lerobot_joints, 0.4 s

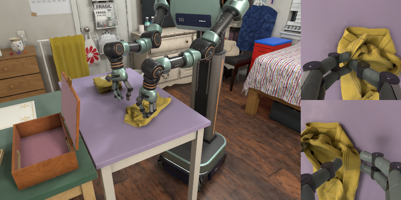R joints 43 -14 55 0 -96 89, 622 -61 93, 2 19 -98, 18 -97 -19, 29, tips 0 -23 145, 12 23 146, -12 23 146. L joints 41 -12 51 3 -89 104, 619 75 48, 2 -21 -98, 11 -97 21, 0, tips 0 5 143, 12 -8 145, -12 -5 144. Torso joints 745. Base. Camera 1228 676 563, -65 -60 -46, -67 74 -3
{"right_j1.pos": 42.7, "right_j2.pos": -14.5, "right_j3.pos": 55.2, "right_j4.pos": 0.2, "right_j5.pos": -95.8, "right_j6.pos": 89.5, "right_grip.pos": 23, "right_thumb_x.pos": 0.0, "right_thumb_y.pos": -23.2, "right_thumb_z.pos": 144.9, "right_index_x.pos": 11.5, "right_index_y.pos": 22.8, "right_index_z.pos": 146.1, "right_middle_x.pos": -11.5, "right_middle_y.pos": 22.6, "right_middle_z.pos": 146.5, "left_j1.pos": 40.8, "left_j2.pos": -12.1, "left_j3.pos": 50.9, "left_j4.pos": 2.7, "left_j5.pos": -89.3, "left_j6.pos": 104.3, "left_grip.pos": 0, "left_thumb_x.pos": 0.0, "left_thumb_y.pos": 5.4, "left_thumb_z.pos": 142.6, "left_index_x.pos": 11.5, "left_index_y.pos": -7.7, "left_index_z.pos": 145.2, "left_middle_x.pos": -11.5, "left_middle_y.pos": -5.1, "left_middle_z.pos": 144.4, "t1.pos": 744.6, "forward.pos": 0.0, "left.pos": 0.0, "turn_left.pos": 0.0}

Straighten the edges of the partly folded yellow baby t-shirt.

{"right_j1.pos": 47.3, "right_j2.pos": -15.9, "right_j3.pos": 44.1, "right_j4.pos": -1.7, "right_j5.pos": -91.5, "right_j6.pos": 85.9, "right_grip.pos": 22, "right_thumb_x.pos": 0.0, "right_thumb_y.pos": -23.2, "right_thumb_z.pos": 145.1, "right_index_x.pos": 11.5, "right_index_y.pos": 21.6, "right_index_z.pos": 146.4, "right_middle_x.pos": -11.5, "right_middle_y.pos": 20.5, "right_middle_z.pos": 146.4, "left_j1.pos": 40.8, "left_j2.pos": -12.1, "left_j3.pos": 50.9, "left_j4.pos": 2.7, "left_j5.pos": -89.3, "left_j6.pos": 104.3, "left_grip.pos": 0, "left_thumb_x.pos": 0.0, "left_thumb_y.pos": -14.3, "left_thumb_z.pos": 130.6, "left_index_x.pos": 11.5, "left_index_y.pos": 10.1, "left_index_z.pos": 136.2, "left_middle_x.pos": -11.5, "left_middle_y.pos": 10.5, "left_middle_z.pos": 136.4, "t1.pos": 744.6, "forward.pos": 0.0, "left.pos": 0.0, "turn_left.pos": 0.0}
